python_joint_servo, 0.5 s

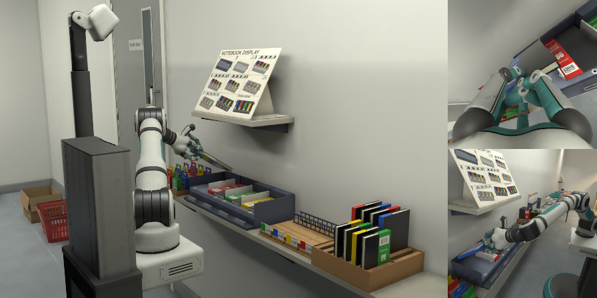R joints -64 48 59 -66 60 -85, 578 622 229, 87 -1 -48, -48 2 -87, 16, tips 0 -7 147, -15 4 116, 12 17 144, -10 18 144, 20 7 90. Torso joints 559. Base. Camera -465 -1173 637, 54 82 -19, 84 -55 -2
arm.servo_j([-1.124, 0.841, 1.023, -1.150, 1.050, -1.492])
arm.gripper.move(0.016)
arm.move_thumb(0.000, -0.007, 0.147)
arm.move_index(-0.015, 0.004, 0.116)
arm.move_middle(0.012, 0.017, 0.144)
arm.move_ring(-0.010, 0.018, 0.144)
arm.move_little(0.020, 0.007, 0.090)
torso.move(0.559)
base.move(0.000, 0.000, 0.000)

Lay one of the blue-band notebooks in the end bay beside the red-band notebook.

arm.servo_j([-1.157, 0.894, 1.139, -1.353, 1.050, -1.201])
arm.gripper.move(0.002)
arm.move_thumb(0.000, 0.015, 0.128)
arm.move_index(-0.018, 0.005, 0.112)
arm.move_middle(0.006, 0.004, 0.138)
arm.move_ring(-0.005, 0.006, 0.137)
arm.move_little(0.020, 0.007, 0.094)
